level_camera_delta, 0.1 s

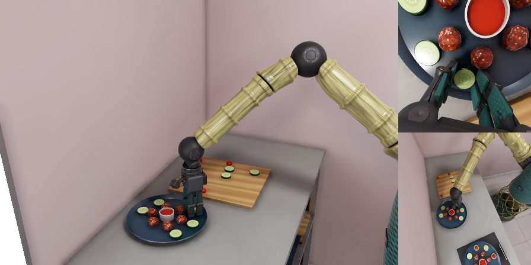R -31 831 1208, 1 100 0, -34 0 94, 37. Base. Camera 1659, 0 41 91, 100 1 0

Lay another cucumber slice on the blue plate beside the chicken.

R500500500500500500515 B500500500
